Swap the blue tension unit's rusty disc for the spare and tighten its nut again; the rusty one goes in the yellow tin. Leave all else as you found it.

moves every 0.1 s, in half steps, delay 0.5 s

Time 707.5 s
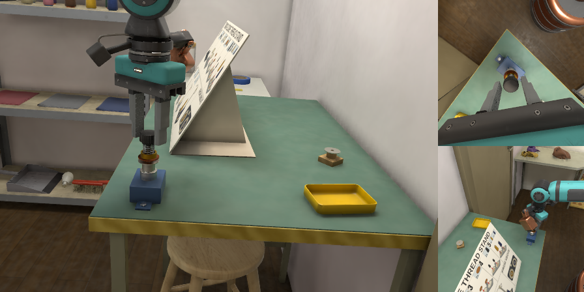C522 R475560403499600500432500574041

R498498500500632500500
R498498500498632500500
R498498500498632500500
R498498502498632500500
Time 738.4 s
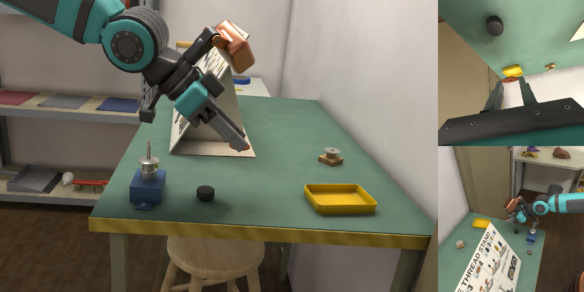C522 R519560403574567503497500600033

R600518503500492498500
R574512502500494498500
R548506501500496498500
R522500500
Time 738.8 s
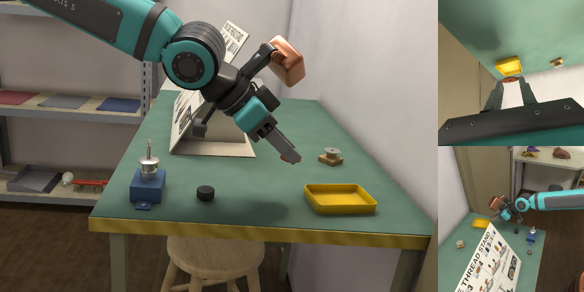C522 R541564403575566506492500600033

hold
hold
R498498500
hold
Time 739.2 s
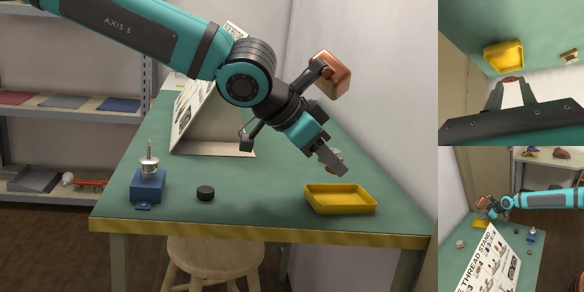C522 R558568404575566509487500599033

hold
hold
R496508500
R496520500
